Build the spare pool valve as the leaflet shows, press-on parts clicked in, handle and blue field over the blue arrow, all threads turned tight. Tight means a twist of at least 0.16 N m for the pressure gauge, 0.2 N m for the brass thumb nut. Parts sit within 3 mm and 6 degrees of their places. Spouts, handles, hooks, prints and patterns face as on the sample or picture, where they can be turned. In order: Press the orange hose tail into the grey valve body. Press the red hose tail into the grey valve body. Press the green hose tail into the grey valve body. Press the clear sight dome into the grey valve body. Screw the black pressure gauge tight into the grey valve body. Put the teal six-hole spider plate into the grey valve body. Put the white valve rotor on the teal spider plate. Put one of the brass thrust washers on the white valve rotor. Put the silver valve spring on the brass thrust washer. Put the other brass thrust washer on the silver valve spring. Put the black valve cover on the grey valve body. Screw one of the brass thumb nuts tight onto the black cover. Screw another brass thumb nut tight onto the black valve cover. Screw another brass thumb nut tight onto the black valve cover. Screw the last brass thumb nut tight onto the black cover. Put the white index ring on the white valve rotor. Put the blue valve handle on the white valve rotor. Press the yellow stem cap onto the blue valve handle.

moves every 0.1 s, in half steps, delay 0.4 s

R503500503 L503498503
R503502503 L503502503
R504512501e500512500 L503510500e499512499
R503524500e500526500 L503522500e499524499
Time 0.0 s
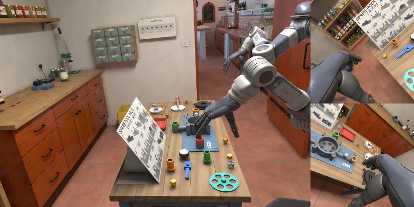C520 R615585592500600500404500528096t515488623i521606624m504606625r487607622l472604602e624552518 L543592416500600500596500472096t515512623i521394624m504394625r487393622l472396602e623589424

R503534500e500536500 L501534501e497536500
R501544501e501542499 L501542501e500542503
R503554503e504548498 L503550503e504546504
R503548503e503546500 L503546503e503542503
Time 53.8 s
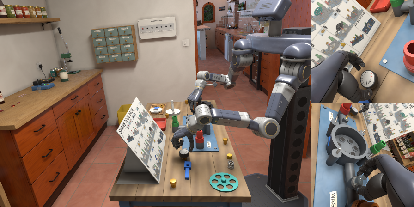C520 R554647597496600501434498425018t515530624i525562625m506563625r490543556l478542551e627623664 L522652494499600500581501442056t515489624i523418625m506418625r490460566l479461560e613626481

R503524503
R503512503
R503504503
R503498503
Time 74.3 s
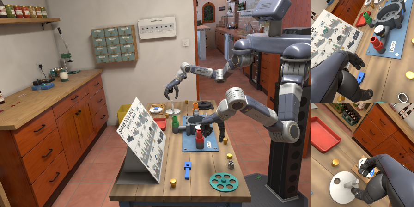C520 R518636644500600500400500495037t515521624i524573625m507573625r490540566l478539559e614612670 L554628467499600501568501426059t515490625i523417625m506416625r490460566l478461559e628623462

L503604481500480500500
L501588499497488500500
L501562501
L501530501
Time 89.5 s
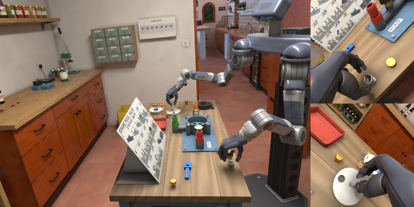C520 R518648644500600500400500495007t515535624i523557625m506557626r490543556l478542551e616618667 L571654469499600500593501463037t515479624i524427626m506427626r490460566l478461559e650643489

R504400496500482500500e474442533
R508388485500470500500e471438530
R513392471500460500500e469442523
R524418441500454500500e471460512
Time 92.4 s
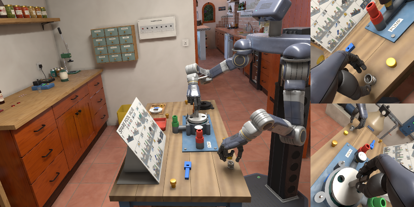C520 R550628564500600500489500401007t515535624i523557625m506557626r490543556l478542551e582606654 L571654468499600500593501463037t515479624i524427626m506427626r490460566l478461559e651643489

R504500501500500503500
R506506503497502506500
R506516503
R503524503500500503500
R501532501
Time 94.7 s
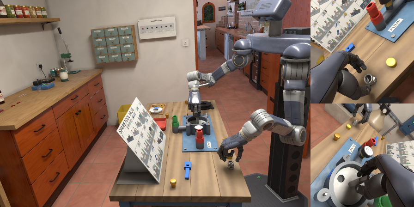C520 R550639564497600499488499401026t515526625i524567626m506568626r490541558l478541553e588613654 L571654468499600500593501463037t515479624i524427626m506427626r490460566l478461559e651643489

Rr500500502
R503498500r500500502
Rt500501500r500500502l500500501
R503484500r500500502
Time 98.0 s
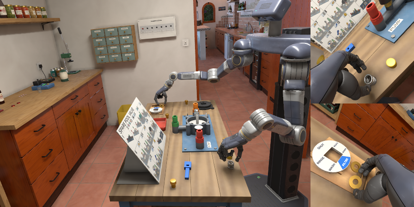C520 R497657679500600496401500516041t515519625i524575626m506575625r490540566l479539560e600609667 L571654469499600500593501463037t515479624i524427626m506427626r490460566l478461559e651643489

Rt500492501i499509502m499490495
Rt500482501i496520501m499477480
Rt500474499i494526499m500471461
Rt500476497i493521496m501480456
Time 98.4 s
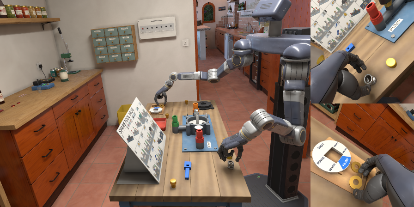C520 R497657679499600496401500516041t515519625i524575626m506575625r490540566l479539560e600609667 L571654469499600500593501463037t515479624i524427626m506427626r490460566l478461559e650643489

Rm501493472
Rm501499488
Rm500500496
hold
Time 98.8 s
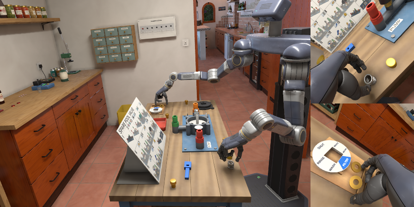C520 R497657679499600496401500516064t515494625i518601625m506544588r490540566l479539560e600609667 L571654469499600500593501463037t515479624i524427626m506427626r490460566l478461559e650643489

Rm500500499
hold
hold
hold
hold
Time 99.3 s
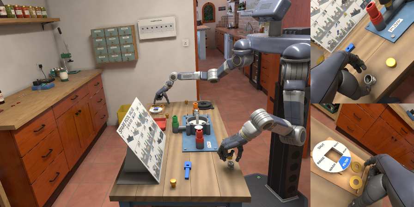C520 R497657679499600496401500516072t515488623i515605623m506544574r490540566l479539560e600609667 L571654469499600500593501463037t515479624i524427626m506427626r490460566l478461559e650643489

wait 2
R501502499t500505501i499496501
R501508499t500515502i499484501
R501510499t501516499i500482496
R501510499t500513496i500485492
R501508499t500510490i501487484
R501508499t500511484i501490487
R501510499t501508488i501496493
R501510499t500505492i500499498
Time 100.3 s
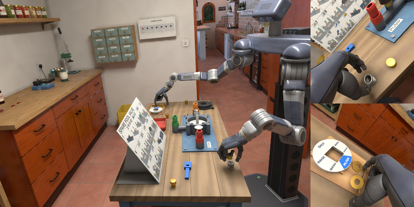C520 R497659679500600496401500516048t515503624i515588622m506544574r490540566l479539560e600610666 L571654469499600500593501463037t515479624i524427626m506427626r490460566l478461559e650643489

R503510500t500502498i500499499
R503510500t500505499i501494498m500500498r500500498l500500498
R501510499t500503499i500499499m500500499r500501500l501500500
R501508499t501506498i501496499m500500498r500500498l500500499
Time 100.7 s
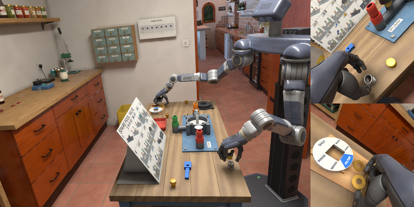C520 R496662679500600496401500516031t516515609i516577608m506544574r490540566l479539560e600611665 L571654469499600500593501463037t515479624i524427626m506427626r490460566l478461559e650643489

R501504499t500499499i499503501m500500501r500500501l500500501
hold
hold
Ri500501500
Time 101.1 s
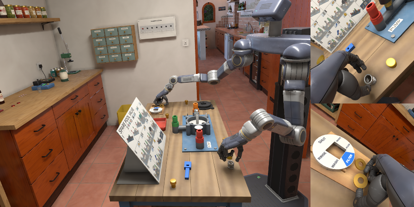C520 R496665679500600496401500516025t516519607i516574607m506544573r490540565l479539559e599611665 L571654469499600500593501463037t515479624i524427626m506427626r490460566l478461559e650643489

hold
hold
R503498497
hold
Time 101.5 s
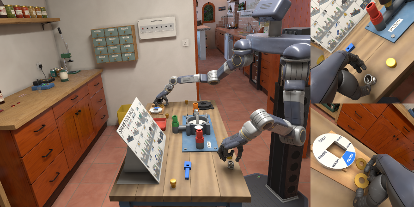C520 R496665679499600496401500516027t516518606i516576608m506544574r490540566l478539559e599612664 L571654469499600500593501463037t515479624i524427626m506427626r490460566l478461559e650643489

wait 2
Rt501505500i501495500
hold
Ri501495500
Ri500495500
Rt500501500i500495500
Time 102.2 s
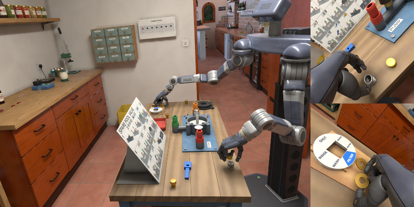C520 R496665679499600496401500516026t516518606i516576608m506544574r490540566l478539559e599612664 L571654469499600500593501463037t515479624i524427626m506427626r490460566l478461559e650643489

Rt500498500i499500500
Rt499500499i500498499m500500499
Rt500503499i501497498m500500497r500500497l501500497
Rt500505499i501494498
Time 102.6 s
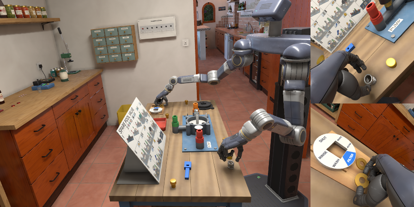C520 R496665679499600496401500516020t517522607i517569608m506544574r490540566l478539559e599612664 L571654469499600500593501463037t515479624i524427626m506427626r490460566l478461559e650643489

Rm500500497r500500497
Rm500500497r500500497l501500498
Rm500500497r500500497l501500498
Rm500500497l500500498
R504486498t500505498i501493498m500500497r500500497l500500498
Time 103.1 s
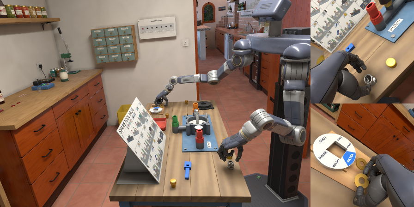C520 R496665679499600496401500516019t517522606i517569607m506544571r490540563l479539557e599612664 L571654469499600500593501463037t515479624i524427626m506427626r490460566l478461559e650643489

R504464498t500506498i501492498m500500497l500500498
R512450478500496500500t501506499i501494499m500500497r500501497l500501498
R528448442499490499500t501505499i501496499m500500497l500501498e525498514
R533462433497486497500t500501501i500498502m500500509r499500508l500499507
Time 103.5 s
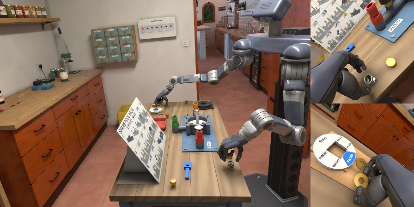C520 R497665678500600496401500516018t517523607i517568607m506544568r490540560l479539555e600611665 L571654469499600500593501463037t515479624i524427626m506427626r490460566l478461559e650643489

R521482462t500501502i500498503
Rt500502501i500498502
Rt500504501i500496501
Rt500505500i500495500
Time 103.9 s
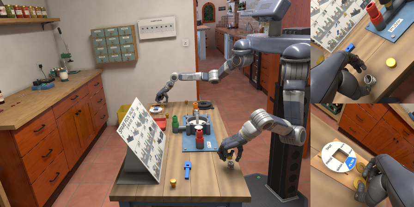C520 R500655671500600496401501511006t518531605i519559605m506544564r491541557l479540552e604611667 L571654469499600500593501463037t515479624i524427626m506427626r490460566l478461559e650643489

R501498499t500504500i500495500
Rt500504500i501495500
hold
R500500506500502500500t500495500i499510500
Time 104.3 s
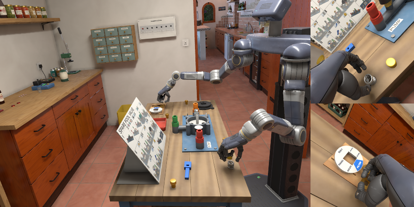C520 R501654668501600495400501509002t518533606i519557608m506544574r490540566l478539560e605611667 L571654469499600500593501463037t515479624i524427626m506427626r490460566l478461559e650643489

R493510526499506501500t499486500i497519499
R487518542500508503500t499483499i497523499
R486522546500510503500t498485500
R488522538500508503500t499492500
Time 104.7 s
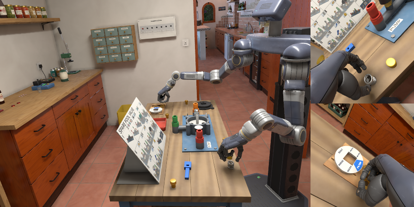C520 R501654668501600495400501509000t518537607i519552608m506544574r490540566l478539560e604611667 L571654469499600500593501463037t515479624i524427626m506427626r490460566l478461559e650643489

R494512519
hold
hold
hold
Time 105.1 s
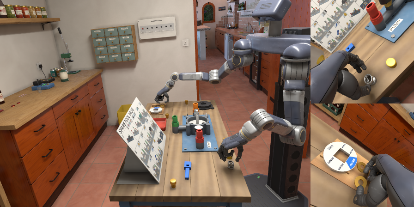C520 R498659677500600494401500515025t516519606i516575608m506544574r490540566l478539560e601611666 L571654469499600500593501463037t515479624i524427626m506427626r490460566l478461559e650643489

R503510497
R503522497
R501524496
R501522499
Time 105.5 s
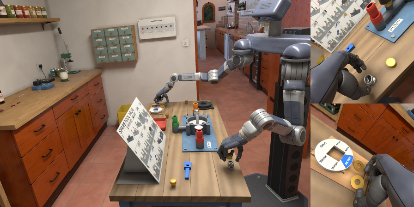C520 R498660678499600495401500516027t516518606i516576607m506544574r490540566l478539560e601611666 L571654469499600500593501463037t515479624i524427626m506427626r490460566l478461559e650643489

R503512500
R503502500500502500500
hold
R503498497
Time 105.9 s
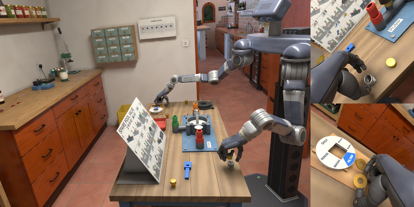C520 R497664678499600495401500516027t516518606i516576607m506544574r490540566l478539560e601613664 L571654469499600500593501463037t515479624i524427626m506427626r490460566l478461559e650643489

hold
Rt501504500i501496500
Rt501505500i501495500
hold
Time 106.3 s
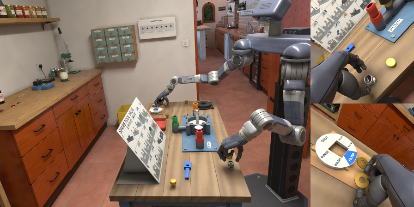C520 R498665678499600495401500517027t516518606i516576607m506544574r490540566l478539560e601613664 L571654469499600500593501463037t515479624i524427626m506427626r490460566l478461559e650643489

Ri500495500
Rt500501500i500495500
Rt500501500i500495500
Rt500498500i500499500
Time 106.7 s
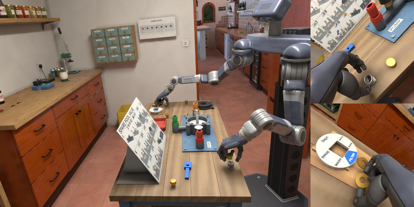C520 R498666678499600495401500517022t517521606i517572607m506544574r490540566l478539560e601613664 L571654469499600500593501463037t515479624i524427626m506427626r490460566l478461559e650643489

Rt500502499i500498499m500500499r500500499l500501499
Rt500505498i501497498m500500497r500500497l501500497
Ri501495498
Rm500500497r500500497l501501497
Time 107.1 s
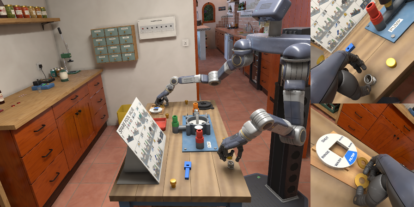C520 R498665678499600495401500516019t517522607i517568608m506544574r490540566l478539560e601613664 L571654469499600500593501463037t515479624i524427626m506427626r490460566l478461559e650643489

Rt500504499m500500497r500500497l501501497
Rm500500497
Rm500500497r500500497l500500498
hold
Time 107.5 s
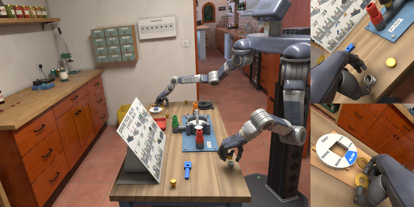C520 R498665678499600495401500516018t517523606i517569608m506544571r490540563l479539557e601613664 L571654469499600500593501463037t515479624i524427626m506427626r490460566l478461559e650643489

R503496500t500505498i501493498m500500497r500501497l500500498
R503476500t500506497i501492497m500500497l500501498
R504454493500498500500m500500497r500501498l500501498e504484514
R519448461500492500500m500501497r500501498e518492516
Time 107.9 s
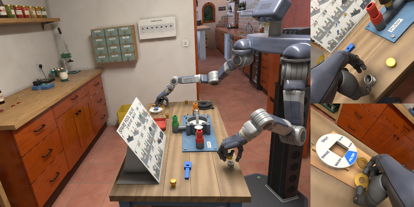C520 R498665678499600495401500516018t517523607i517569608m506544568r490540560l479540554e601613664 L571654469499600500593501463037t515479624i524427626m506427626r490460566l478461559e650643489

R535452424500484497500l500501499e529506510
R546460404498474496500e527510506
R547464397497464495500r500502499l500501499e520508505
R548468395495458493500e511504502
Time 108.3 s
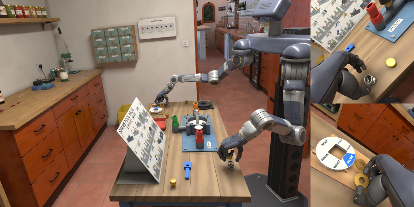C520 R498659676499600495401500515018t517523607i517569608m506544564r490541557l478541552e603611667 L571654469499600500593501463037t515479624i524427626m506427626r490460566l478461559e650643489

R549470394495456493500e506502500
R549470394495456493500e499500499
R548468392494458492500e490498499
R548468392494458492500e484496497
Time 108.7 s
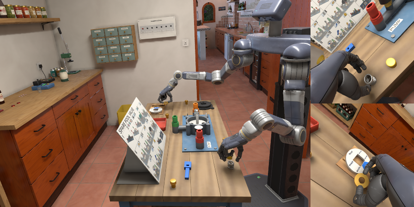C520 R508651655503600494400503493019t518523607i517569608m506545563r490542556l478542551e608613668 L571654469499600500593501463037t515479624i524427626m506427626r490460566l478461559e650643489

R549468394493456493500e480494495
R549468394491456495500e474494493
R549468394491458495500e468494490
R548468395493458493500e462492485
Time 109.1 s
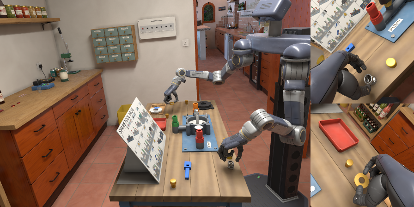C520 R518645632511599493408507462019t518523607i517569608m506545563r490543556l478542551e608613667 L571654469499600500593501463037t515479624i524427626m506427626r490460566l478461559e650643489

R548470395491458495500e456492480
R548470395491458495500e453492477
R548468395491458495500e449492473
R548468395488458495500e447490466
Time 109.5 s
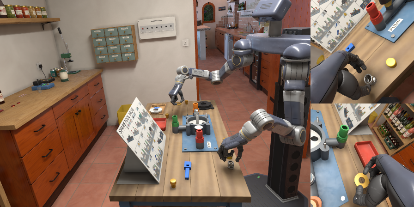C520 R529638609517598492425508434019t518523607i517569608m506545563r490543556l478542551e601612665 L571654469499600500593501463037t515479624i524427626m506427626r490460566l478461559e650643489

R548470395488460495500e447492461
R547476400490468496500e449494458
R543484410494478497500t499506498e458498460
R529506443496488499500e480506471
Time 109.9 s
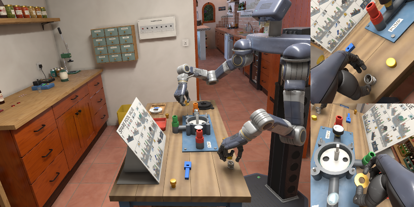C520 R540631586523597493451506413019t518523607i517569608m506545563r490543556l478542551e591610659 L571654469499600500593501463037t515479624i524427626m506427626r490460566l478461559e650643489

R514524475
R505522494
hold
hold
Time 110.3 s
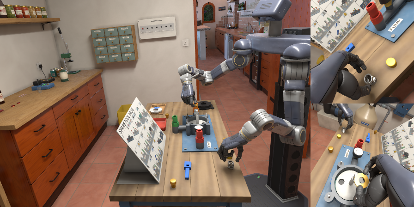C520 R549627565527596493471502404019t517523607i517569608m506545563r490543556l478542551e582609651 L571654468499600500593501463037t515479624i524427626m506427626r490460566l478461559e651643489

hold
hold
hold
R501500501
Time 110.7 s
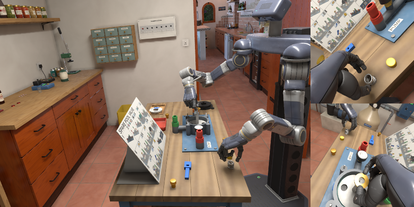C520 R550631564528596492471501404019t517523607i517569608m506545563r490543556l478542551e583611651 L571654468499600500593501463037t515479624i524427626m506427626r490460566l478461559e651643489

R500500503
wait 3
R500502500501500499500
R499506499
R501514499
